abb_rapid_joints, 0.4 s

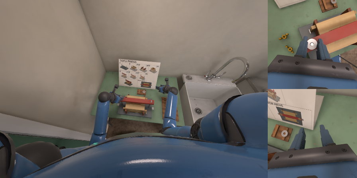R joints 24 0 98 26 -61 141, 562 -336 108, 69 12 -71, 16 -99 0, 44. L joints -15 -5 121 15 -88 153, 461 57 172, 37 -37 -85, -71 -71 -1, 29. Torso joints 758. Base. Camera 99 -10 870, 53 -7 -85, -14 -99 0
T_ROB_R: MoveAbsJ [24.2,0.2,97.7,26.5,-61.1,141.2], vmax, fine, tool0;
T_ROB_R: g_MoveTo 43.6;
T_ROB_L: MoveAbsJ [-14.6,-5.0,120.8,15.1,-87.8,152.8], vmax, fine, tool0;
T_ROB_L: g_MoveTo 28.7;
Set_torso [758.0];
Set_base [0.0,0.0,0.0];

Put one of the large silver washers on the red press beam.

T_ROB_R: MoveAbsJ [14.8,0.8,97.5,17.8,-65.5,150.1], vmax, fine, tool0;
T_ROB_L: MoveAbsJ [-14.6,-4.9,120.6,15.1,-87.7,152.8], vmax, fine, tool0;
T_ROB_L: g_MoveTo 45.9;
Set_base [-0.2,0.1,0.0];
